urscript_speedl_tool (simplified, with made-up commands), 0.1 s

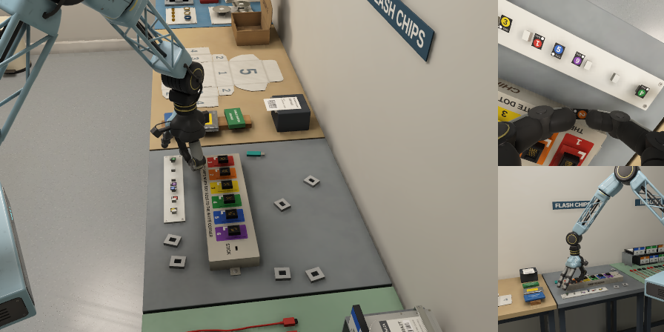R -160 840 1069, 0 100 0, -51 0 86, 11, tips 0 -19 158, 30 113 166, 0 15 160, -30 111 168. Camera 899, 1 62 78, 100 -1 0

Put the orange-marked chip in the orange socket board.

speedl(in_tool([-0.081, -0.044, -0.013, 0.00, 0.01, 1.78]), a=5)
rq_move(255)
set_thumb([0.000, 0.000, 0.000])
set_index([0.000, 0.000, 0.000])
set_middle([0.000, 0.000, 0.000])
set_ring([0.000, 0.000, 0.000])
